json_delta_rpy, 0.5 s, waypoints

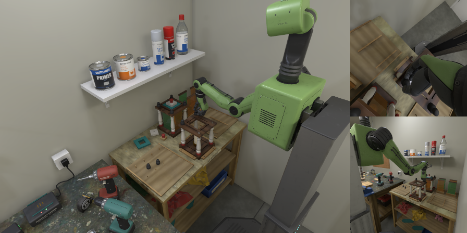R 626 -165 241, 55 18 -82, -79 -22 -58, 21, tips 16 28 124, 23 63 125, 7 65 125, -10 41 61. Base. Camera -215 698 1067, 63 -51 -58, -65 -76 -5

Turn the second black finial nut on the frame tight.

{"arm": {"position": {"x": 2.0, "y": 1.3, "z": -2.7}, "rotation": {"roll": -0.1, "pitch": -0.3, "yaw": 1.1}, "grip": 0.40, "thumb": {"thumb_x": -0.3, "thumb_y": -7.7, "thumb_z": 0.1}, "index": {"index_x": 0.1, "index_y": 11.6, "index_z": 0.1}, "middle": {"middle_x": -0.3, "middle_y": 8.8, "middle_z": 0.1}, "ring": {"ring_x": 0.0, "ring_y": -0.3, "ring_z": 1.4}}}
